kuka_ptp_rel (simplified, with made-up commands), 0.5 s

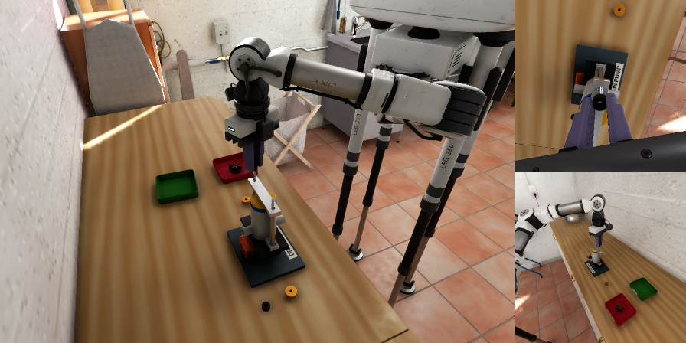R joints -40 112 76 96 66 100 30, 718 -101 1164, 0 0 -100, -100 1 0, 16. Torso joints 687. Base. Camera 1114 306 1561, -57 -57 -60, -70 72 -2

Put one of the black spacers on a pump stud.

PTP_REL {A1 -0.23, A2 -0.96, A3 0.89, A4 1.33, A5 0.92, A6 -1.15, A7 -0.49}
GRIP(0.0)
